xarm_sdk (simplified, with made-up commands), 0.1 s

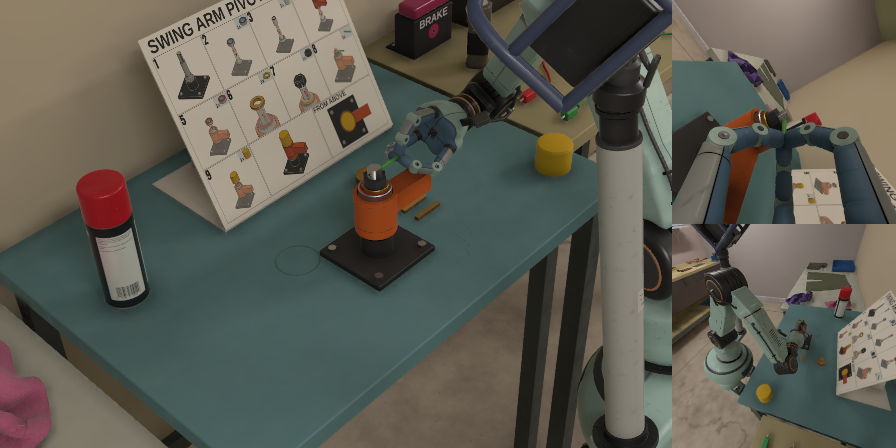R 380 133 164, -1 100 0, 87 1 50, 0, tips 0 -8 132, 7 4 133, -6 4 133. Base. Camera -506 1112 1104, 56 -53 -63, -72 -70 -5
arm.set_servo_cartesian([379.6, 133.4, 164.4, 90.2, -60.2, -179.7])
arm.set_gripper_position(0)
arm.move_thumb(0.0, -8.4, 132.3)
arm.move_index(7.3, 3.9, 132.6)
arm.move_middle(-6.5, 3.6, 132.7)
base.move(0.0, 0.0, 0.0)

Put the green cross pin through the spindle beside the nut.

arm.set_servo_cartesian([381.4, 137.4, 163.0, 90.2, -60.2, -179.7])
arm.move_thumb(0.0, -3.4, 128.4)
arm.move_index(0.3, 0.0, 126.6)
arm.move_middle(0.5, -0.4, 127.7)
base.move(0.2, 0.1, 0.0)
